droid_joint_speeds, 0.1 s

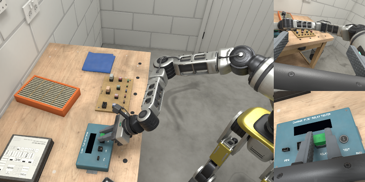R joints 52 53 -60 98 -165 85 86, 561 -403 948, 57 -56 -60, -71 -71 -1, 21. L joints 31 33 7 141 -66 72 -3, 272 85 1236, 4 -100 -7, -99 -4 12, 110. Torso joints 435. Camera 802 54 1714, -46 -53 -71, -78 63 4

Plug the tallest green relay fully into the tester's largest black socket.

[0.07, 0.03, -0.05, 0.03, 0.04, 0.03, 0.01, 1.00, -0.03, 0.00, 0.02, 0.02, 0.01, 0.00, -0.01, 0.00, 0.005]
